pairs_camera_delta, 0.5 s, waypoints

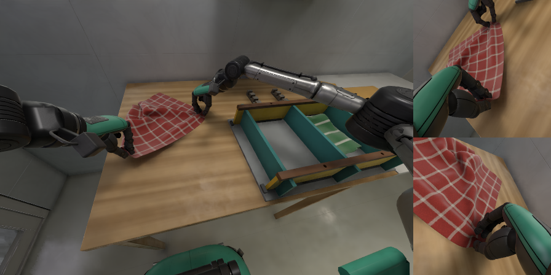R -20 -106 558, -6 65 76, -85 -43 30, 9, tips 15 34 125, 24 58 126, 6 59 125, -10 40 66, -22 39 60. L -215 35 368, -7 65 75, -30 71 -64, 0, tips 15 -37 126, 25 -51 126, 6 -52 126, -10 -43 56, -22 -42 51. Base. Head -14 33. Camera 1152, 7 -65 -76

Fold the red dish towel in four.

R: position x=+1 y=+4 z=+3 rotation rx=-0.2 ry=+0.1 rz=-0.2 grip=-9 thumb thumb_x=+1 thumb_y=+6 thumb_z=+0 index index_x=+0 index_y=-11 index_z=-1 middle middle_x=+0 middle_y=-10 middle_z=+0 little little_x=+0 little_y=+0 little_z=+0 | L: position x=+0 y=+0 z=+1 rotation rx=-0.1 ry=+0.0 rz=+0.0 grip=+1 thumb thumb_x=+1 thumb_y=-17 thumb_z=-6 index index_x=-3 index_y=+8 index_z=-3 middle middle_x=-1 middle_y=+6 middle_z=-3 ring ring_x=+0 ring_y=+0 ring_z=+0 little little_x=+0 little_y=+0 little_z=+0 | base forward=+0 left=+0 turn_left=+0.0 | head pan=+0.2 tilt=+0.0
